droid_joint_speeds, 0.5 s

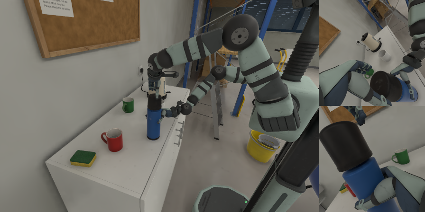R joints 95 -10 39 75 -20 38 23, 564 224 129, 12 96 -25, 99 -13 0, 69, tips 12 -3 105, 18 81 106, 4 76 106, -10 78 103. L joints 149 13 -8 89 -33 -35 -37, 563 212 280, -1 -1 -100, -68 73 0, 81, tips 13 12 102, 18 -89 104, 4 -91 105, -11 -90 102. Torso joints 774. Camera 174 779 589, 47 -74 -49, -83 -56 5

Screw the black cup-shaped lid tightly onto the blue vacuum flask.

[0.00, 0.00, 0.00, 0.00, 0.00, 0.00, 0.00, 0.33, 0.000, 0.000, 0.000, 0.000, 0.000, 0.000, 0.000, 0.000, 0.000, 0.000, 0.000, 0.000, 0.28, -0.52, 0.14, 0.49, 0.94, 0.59, 1.40, 0.00, 0.000, 0.000, 0.000, 0.000, 0.000, 0.000, 0.000, 0.000, 0.000, 0.000, 0.000, 0.000, 0.000]
